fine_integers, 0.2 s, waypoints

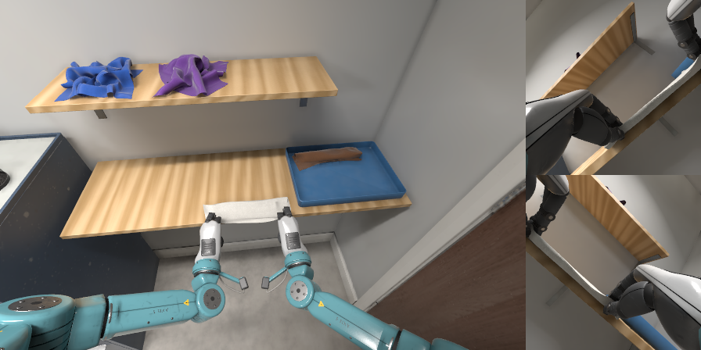R 497 -107 9, 82 0 -57, 57 0 82, 0, tips 14 41 125, 19 53 126, 3 53 126. L 501 81 16, 82 -1 -57, -57 0 -82, 0, tips 16 -39 125, 22 -51 126, 7 -49 126. Base. Camera 124 -9 612, 67 -8 -74, -12 -99 0
49711,-10721,882,16439,16400,8508,0,1371,4056,12533,1945,5286,12582,323,5312,12633,50077,8140,1560,-16387,16512,-8585,0,1552,-3902,12517,2202,-5109,12593,677,-4899,12645,0,0,0

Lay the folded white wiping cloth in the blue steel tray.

49697,-10821,977,16478,16408,8492,0,1815,7087,11154,1880,3349,11658,471,4174,12068,50188,8229,1660,-16383,16511,-8579,0,1802,-6831,11174,1890,-3183,11714,483,-3743,11965,20,-22,-3
